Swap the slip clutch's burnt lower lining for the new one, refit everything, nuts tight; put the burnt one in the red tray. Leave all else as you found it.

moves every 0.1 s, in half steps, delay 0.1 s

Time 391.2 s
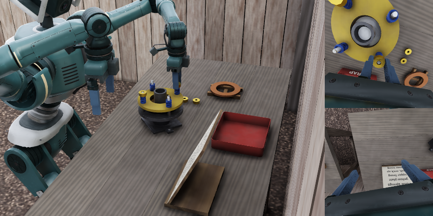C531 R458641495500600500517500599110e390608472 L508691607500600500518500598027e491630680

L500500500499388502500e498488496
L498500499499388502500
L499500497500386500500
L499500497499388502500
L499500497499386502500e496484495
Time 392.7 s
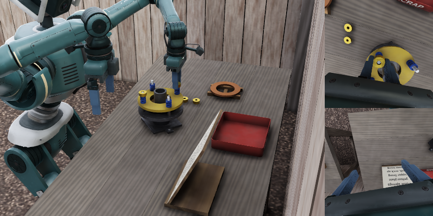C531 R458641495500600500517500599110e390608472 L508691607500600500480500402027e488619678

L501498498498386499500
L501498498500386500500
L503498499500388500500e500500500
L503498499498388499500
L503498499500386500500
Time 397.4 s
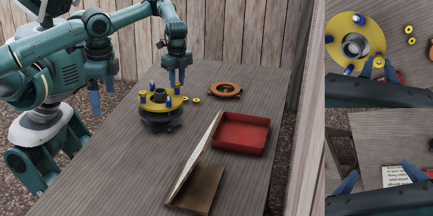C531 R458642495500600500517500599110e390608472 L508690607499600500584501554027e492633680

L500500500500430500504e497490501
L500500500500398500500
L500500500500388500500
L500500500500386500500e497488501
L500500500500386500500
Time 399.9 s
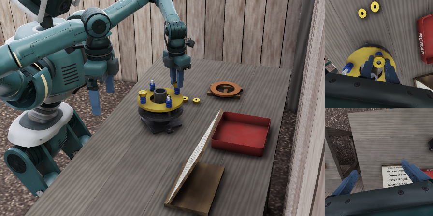C531 R458642495500600500517500599110e390608472 L508690607500600500567500425027e488617677

L503500499500410500500
L502500501500454500500
hold
hold
L502500501500500500514
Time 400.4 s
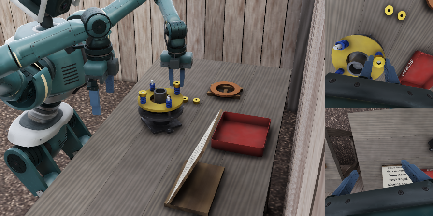C531 R458642495500600500517500599110e390608472 L508690607499600500598500478027e487614676

hold
hold
hold
L498500499500510500500
L498500499500548500500
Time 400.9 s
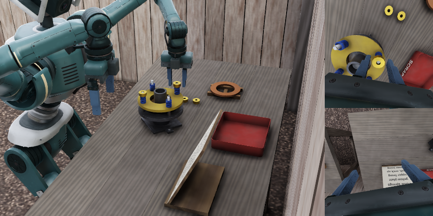C531 R458642495500600500517500599110e390608472 L508690607500600500598500479041e487614676

L500500500500590500500
L502500501500610500500
L500500500500614500500e504516505
L500500500498614499500
L500500500498614499500
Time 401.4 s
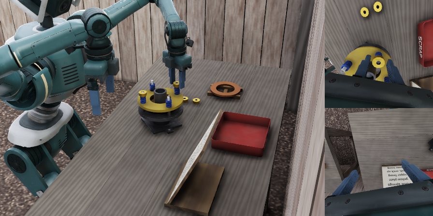C531 R458642495500600500517500599110e390608472 L508690607499600500556500417041e488618677

L500500500500614500500e505514503
L500500500500616500500
L501500498500616500500
L500500500500614500500e505514503
L500500500500614500500
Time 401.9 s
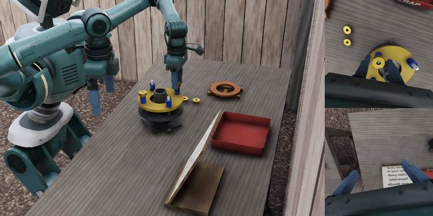C531 R458641495500600500517500599110e390608472 L508690607499600500455499411041e489623679

L500500500498614499500
L500500500498614499500e502512504
L500502500500614500500
L500500500500614500500
L500500500500612500500e502508501
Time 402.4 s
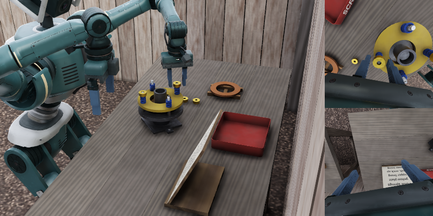C531 R458641495500600500517500599110e390608472 L508690607500600500400499496041e490626680

L500500500500614500500
L500500500500616500500
L500500500500614500500e502510504
L500500500500614500500
L500500500500616500500
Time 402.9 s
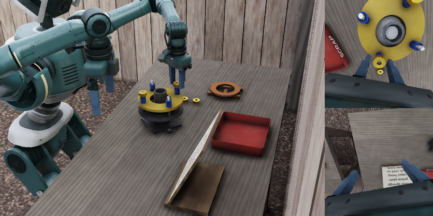C531 R458641495500600500517500599110e390608472 L508690607499600500446500584041e491629680

L500502500500614500500e501508503
L500500500498612499500
L500500500500614500500
L500500500500616500500e503508499
L500500500500608500481
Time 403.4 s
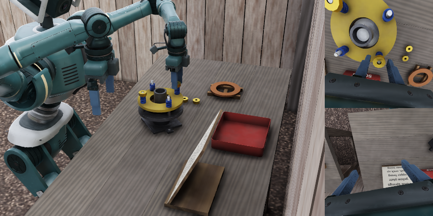C531 R458642495500600500517500599110e390609472 L508690607500600500547500588041e491632680

L500500500500566500500
L500500500500526500500
L500500500
hold
hold
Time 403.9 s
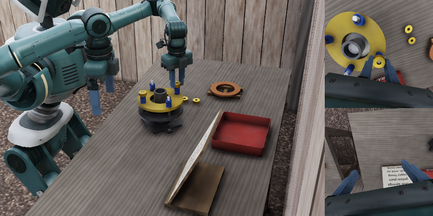C531 R458642495500600500517500599110e390608472 L508690607499600500585501553027e492633680

L500500500500490500493
L500500500500452500504
L500500500500410500500e497490501
L500500500500390500500
L500500500500386500500
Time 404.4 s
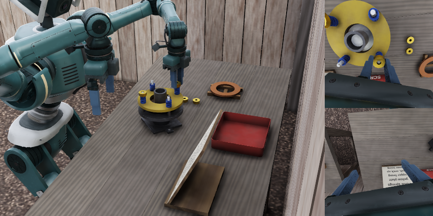C531 R458642495500600500517500599110e390608472 L508690607500600500554501584027e492632680

L500500500500386500500e498486496
L500500500500386500500
L498500499500386500500
L498500499500386500500
L498500499500386500500e498486496
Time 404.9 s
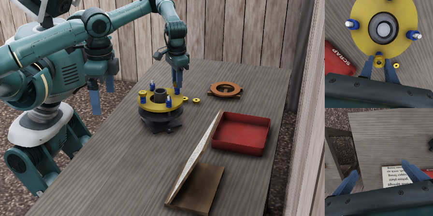C531 R458641495500600500517500599110e390608472 L508690607500600500444500583027e491629680

L499500497500386500500
L499500497499386502500
L499500497499384502500e497488498
L499500497500384500500
L501500498500386500500
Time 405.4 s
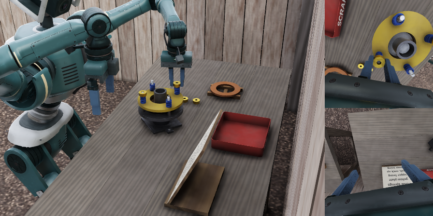C531 R458642495500600500517500599110e390608472 L508690607500600500400500502027e490627680

L501500498499386502500e496484495
L501500498499386502500
L501500498500384500500
L501500498500386500500
L501500498499386502500e496484495
